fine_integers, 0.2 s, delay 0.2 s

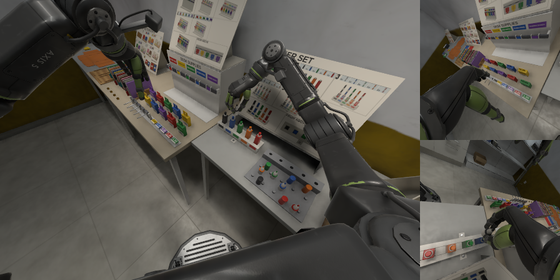R 547 -231 165, -1 -1 -100, 8 100 -1, 13, tips 15 33 124, 24 61 125, 6 60 126, -10 43 56, -22 42 51. L 555 98 300, 0 0 -100, -100 0 0, 96, tips 15 12 123, 21 -106 124, 4 -106 125, -13 -107 122, -28 -104 102. Base. Camera 100 -18 523, 64 -14 -76, -21 -98 0
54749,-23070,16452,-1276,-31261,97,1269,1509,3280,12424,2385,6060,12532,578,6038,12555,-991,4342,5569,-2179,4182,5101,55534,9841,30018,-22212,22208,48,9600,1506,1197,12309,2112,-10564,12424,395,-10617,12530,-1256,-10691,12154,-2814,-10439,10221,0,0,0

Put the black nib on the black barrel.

61154,-20936,14362,-793,-31447,135,0,1686,4788,11972,2239,5322,12304,561,5248,12244,-1011,4300,5564,-2141,4181,5103,55536,9910,30010,-22210,22210,39,9600,1505,1197,12309,2112,-10564,12424,395,-10617,12530,-1257,-10691,12154,-2814,-10438,10221,0,-2,-3
